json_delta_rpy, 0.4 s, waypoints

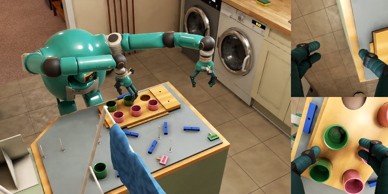R 413 161 105, -8 16 -98, 88 47 1, 69, tips 0 -44 146, 12 42 147, -12 43 147. L 565 528 152, 1 -1 -100, -33 -94 1, 70, tips 0 44 145, 12 -43 146, -12 -43 146. Base. Camera 1627 -313 1120, -71 34 -62, 45 89 -2

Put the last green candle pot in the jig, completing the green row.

{"right": {"position": {"x": 112.2, "y": -93.1, "z": 1.1}, "rotation": {"roll": 1.2, "pitch": -2.5, "yaw": -27.4}, "grip": 0.56, "thumb": {"thumb_x": 0.0, "thumb_y": 0.1, "thumb_z": 0.0}, "index": {"index_x": 0.0, "index_y": 0.4, "index_z": 0.0}, "middle": {"middle_x": 0.0, "middle_y": 0.7, "middle_z": 0.0}}, "left": {"position": {"x": 0.3, "y": -0.4, "z": -0.3}, "grip": 0.56, "thumb": {"thumb_x": 0.0, "thumb_y": -0.5, "thumb_z": 0.0}, "index": {"index_x": 0.0, "index_y": 0.2, "index_z": 0.0}, "middle": {"middle_x": 0.0, "middle_y": -0.3, "middle_z": 0.0}}, "base": {"forward": -0.1, "left": -0.3, "turn_left": 0.0}}
